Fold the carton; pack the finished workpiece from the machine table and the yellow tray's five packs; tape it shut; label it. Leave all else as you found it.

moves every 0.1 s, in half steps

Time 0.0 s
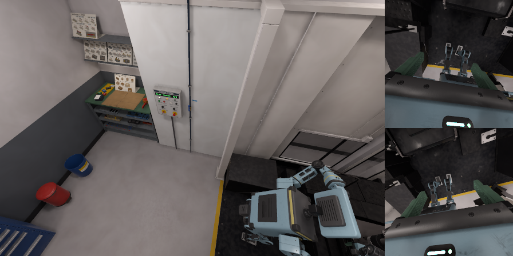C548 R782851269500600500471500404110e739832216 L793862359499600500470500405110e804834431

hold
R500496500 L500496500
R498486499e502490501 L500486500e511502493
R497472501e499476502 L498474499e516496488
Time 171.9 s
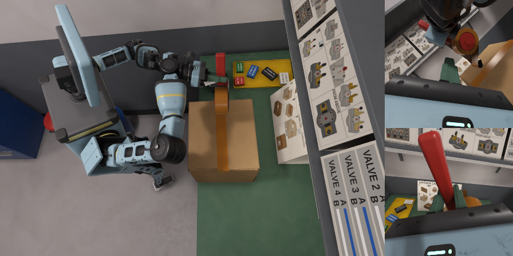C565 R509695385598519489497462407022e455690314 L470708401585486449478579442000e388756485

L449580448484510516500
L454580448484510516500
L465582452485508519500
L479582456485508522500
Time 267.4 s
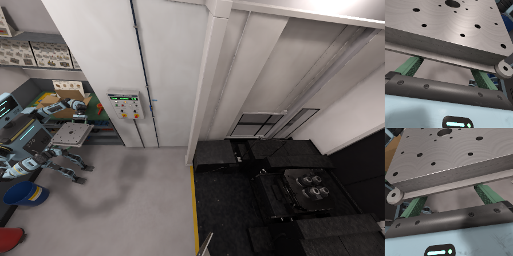C552 R229800404503552586600501496110e158797331 L228799459503551414400500497110e161792542

B500500513
B500500511
B500500510
B500500509
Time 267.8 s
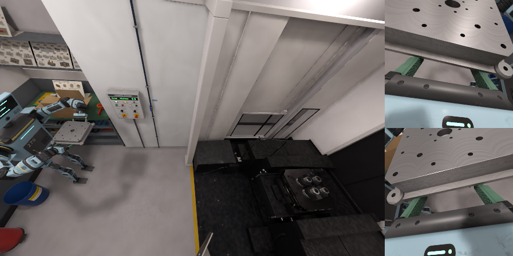C552 R230800409500552586600501499110e162797334 L227799464506551414400500494110e157792545

B500500507
B500500505
hold
hold
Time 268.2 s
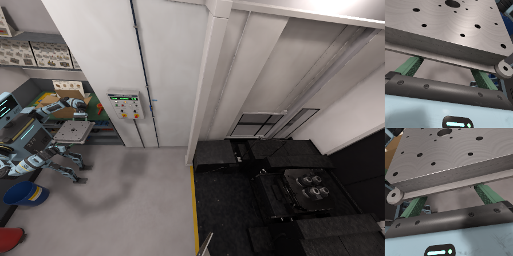C552 R231800411499552586600501501110e164797335 L227799466507551414400500492110e156792546

B500500501
B500500504
B500500506
B500500508
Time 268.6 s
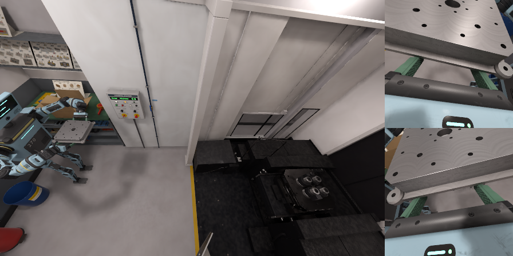C552 R231800412498551586600501501110e165797336 L227799467507551414400500491110e155792547

B500500510
B500500511
B500500512
B500500514
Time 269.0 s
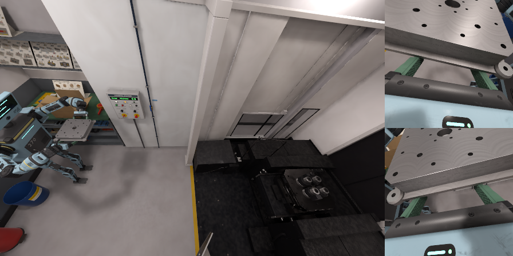C552 R232800418495552586600501505110e168797338 L225799472511551415401500488110e151792549

B500500516
B500500516
B500500516
B500500517
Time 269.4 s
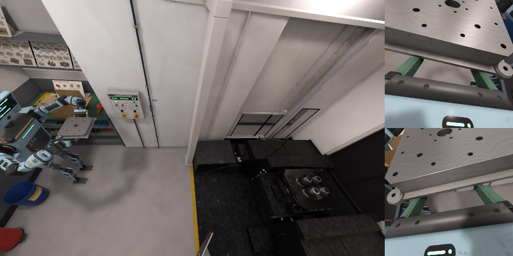C552 R233800425491552585599501510110e173797342 L224799479515551415401500483110e146792552

B500500517
B500500517
B500500517
B500500516
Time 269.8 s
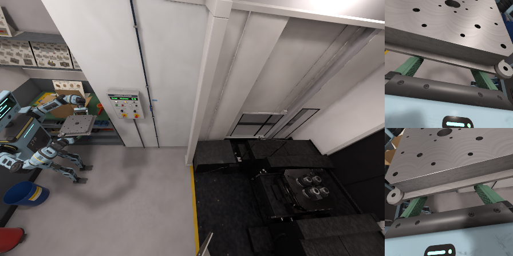C552 R233800433487552585599501515110e178797347 L221799486519551416403500478110e140792555

B500500515
B500500515
B500500514
B500500512
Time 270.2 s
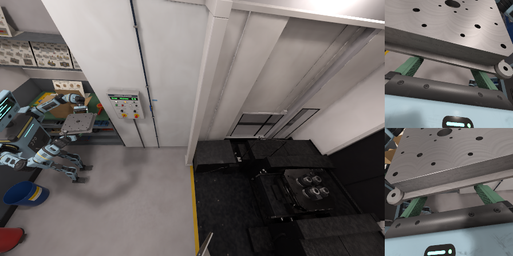C552 R233800439483552584598501520110e182797351 L219799492523551417404500474110e134792557

B500500510
B500500508
B500500506
B500500504
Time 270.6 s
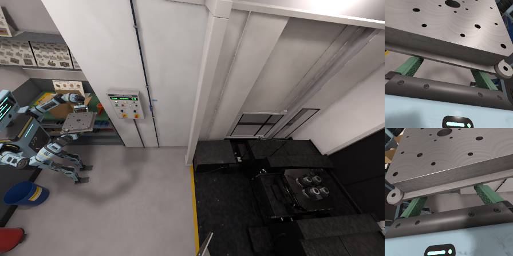C552 R233800442481552584598501522110e184797354 L218799495525551418404500471110e131792558

hold
B500500501
B500500502
B500500504
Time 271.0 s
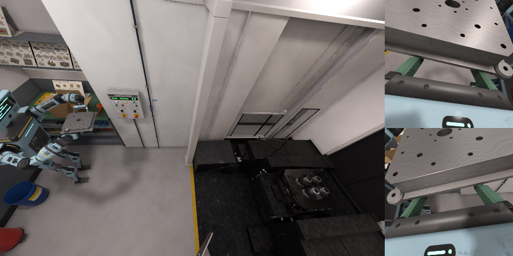C552 R233800443481552583598501522110e184797354 L218799496525551418404500471110e131792559

B500500506
B500500508
B500500510
B500500512
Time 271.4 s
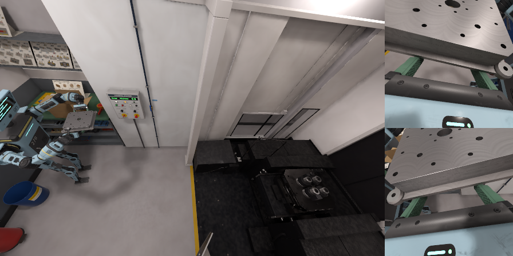C552 R233800446479552583597501524110e186797357 L216799499527551418405500469110e128792560

B500500513
B500500514
B500500515
B500500516
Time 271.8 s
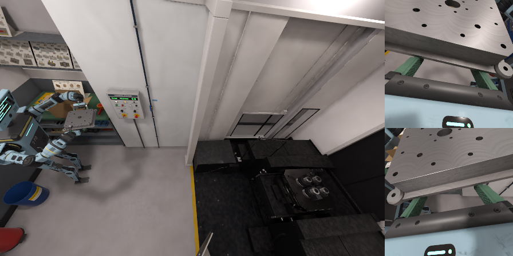C552 R233800454475552582596501529110e190797361 L213799505531551420407500464110e123792561

B500500517
B500500517
B500500517
B500500517
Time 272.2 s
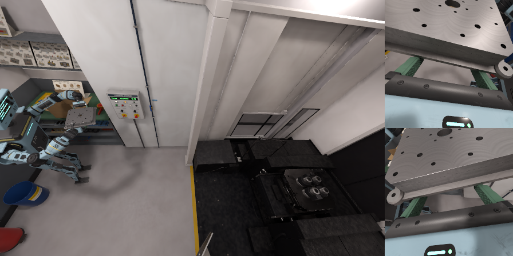C552 R232800460471552581594501533110e194797366 L210799511535551421408500460110e116792563

B500500517
B500500516
B500500515
B500500514
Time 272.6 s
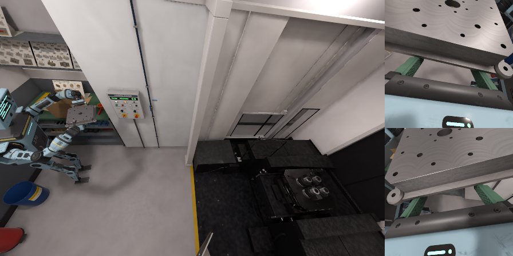C552 R230800468467552579592501538110e197797372 L206799517539551423411500455110e110792564

B500500513
B500500511
B500500510
B500500508
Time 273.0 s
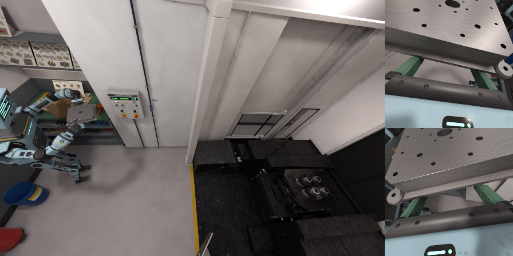C552 R229800473464552578591501542110e199797376 L203799521541551425412500452110e106792565

B500500506
B500500504
hold
hold
B500500502
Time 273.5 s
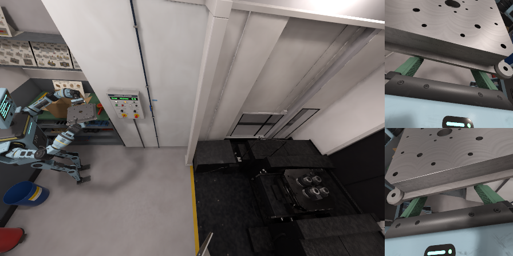C552 R229800474463552577591501542110e200797377 L202799523542551425413500451110e104792565

B500500505
B500500507
B500500508
B500500510
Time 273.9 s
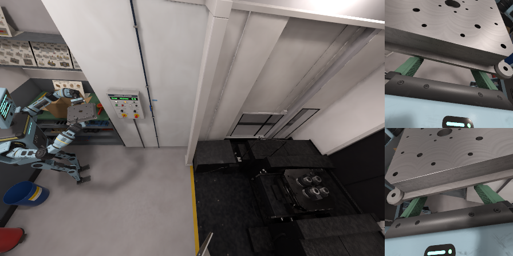C552 R228800477462552577590501544110e201797379 L201799525543551426414500450110e102792566

B500500512
B500500513
B500500514
B500500515
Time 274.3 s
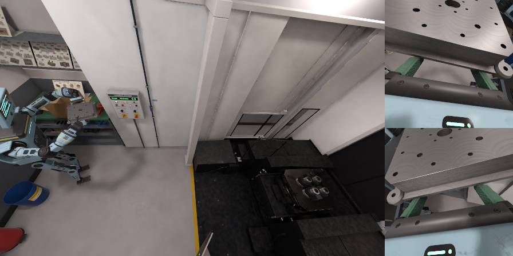C552 R227800482459552575588501548110e203797384 L198799529546551428416500446110e097792566

B500500516
B500500517
B500500518
B500500518
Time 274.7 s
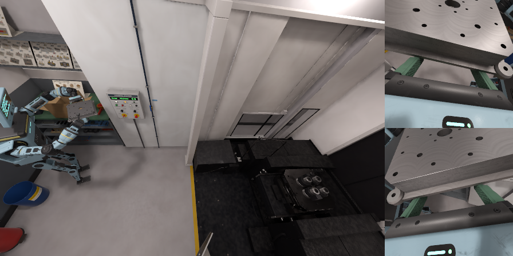C552 R224800490455551573585501552110e206797390 L193799535550551430419500442110e090792567

B500500517
B500500516
B500500515
B500500515
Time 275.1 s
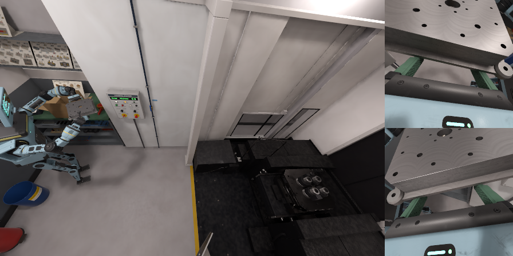C552 R222800497452552571583501556110e208797396 L188799540553551433422500438110e084792567

B500500514
B500500513
B500500511
B500500509
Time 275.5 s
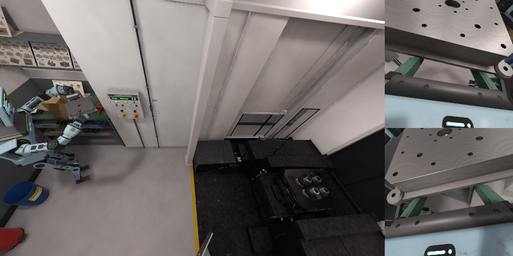C552 R219800502449552569580501559110e210797401 L184799544556551435424500435110e079792567

B500500507
B500500505
B500500503
hold
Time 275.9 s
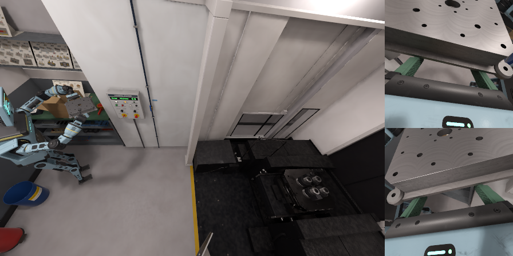C552 R218800504448552568579501561110e211797403 L182799546557551436425500434110e077792567

B500500502
B500500503
B500500505
B500500507
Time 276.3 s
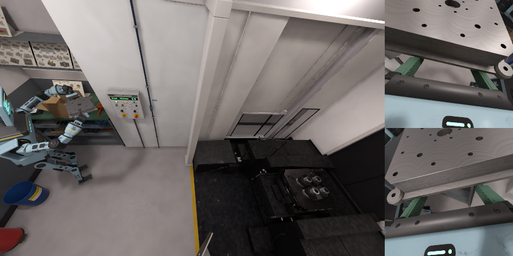C552 R218800505447552568579501561110e211797404 L181799546557551436425500433110e076792566

B500500509
B500500511
B500500512
B500500513
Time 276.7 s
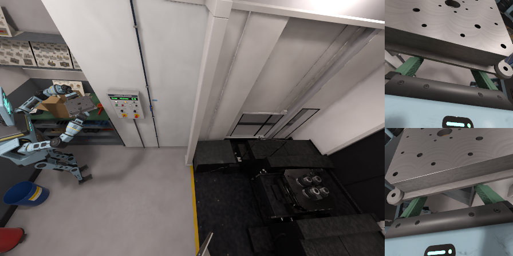C552 R216800509445552566577501564110e212797408 L178799549559551438427500431110e072792566

B500500515
B500500516
B500500517
B500500517
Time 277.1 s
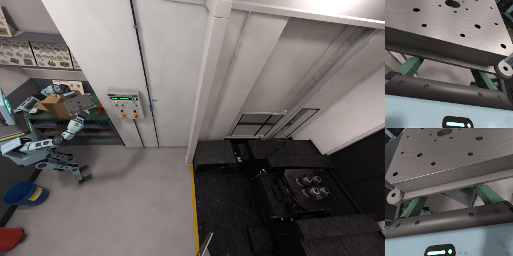C552 R212800515442552563574501567110e213797414 L173799553562551440431500428110e066792565

B500500517
B500500517
B500500517
B500500517
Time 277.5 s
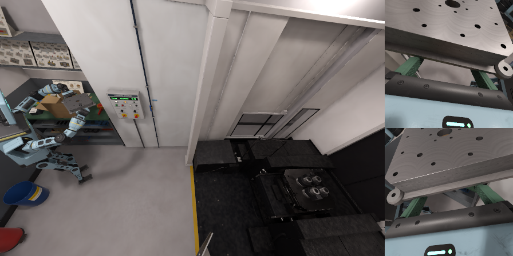C552 R208800522439552560570501571110e214797421 L166799558565551444435500424110e059792564

B500500515
B500500514
B500500513
B500500512
